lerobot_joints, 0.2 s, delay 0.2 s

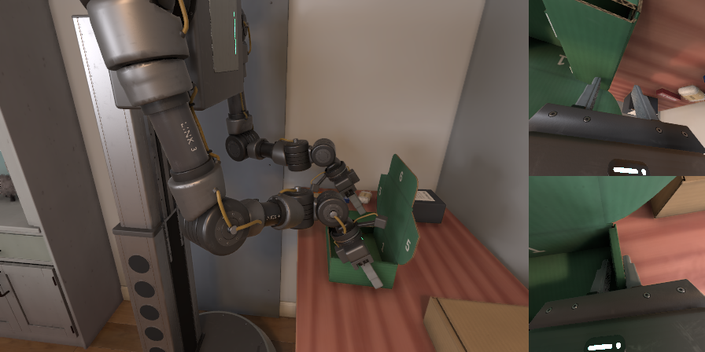R joints 11 2 -52 78 50 -59 1, 500 -104 24, 56 -15 -81, 0 -98 18, 23. L joints 1 6 -32 102 27 -65 7, 496 140 92, 59 -5 -80, -1 100 -7, 55. Torso joints 927. Base. Camera 304 -663 513, -12 92 -38, 99 14 0
{"right_j1.pos": 10.9, "right_j2.pos": 1.7, "right_j3.pos": -52.3, "right_j4.pos": 78.3, "right_j5.pos": 50.0, "right_j6.pos": -59.5, "right_j7.pos": 1.2, "right_grip.pos": 21, "left_j1.pos": 0.9, "left_j2.pos": 5.7, "left_j3.pos": -31.8, "left_j4.pos": 102.3, "left_j5.pos": 27.4, "left_j6.pos": -65.0, "left_j7.pos": 6.9, "left_grip.pos": 50, "t1.pos": 926.5, "forward.pos": 0.0, "left.pos": 0.0, "turn_left.pos": 0.0}

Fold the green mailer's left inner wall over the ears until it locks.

{"right_j1.pos": 10.2, "right_j2.pos": 1.7, "right_j3.pos": -52.4, "right_j4.pos": 75.9, "right_j5.pos": 48.2, "right_j6.pos": -55.5, "right_j7.pos": 3.0, "right_grip.pos": 19, "left_j1.pos": 1.9, "left_j2.pos": 3.0, "left_j3.pos": -33.2, "left_j4.pos": 96.7, "left_j5.pos": 27.6, "left_j6.pos": -62.4, "left_j7.pos": 7.6, "left_grip.pos": 51, "t1.pos": 925.2, "forward.pos": 0.0, "left.pos": 0.0, "turn_left.pos": 0.0}
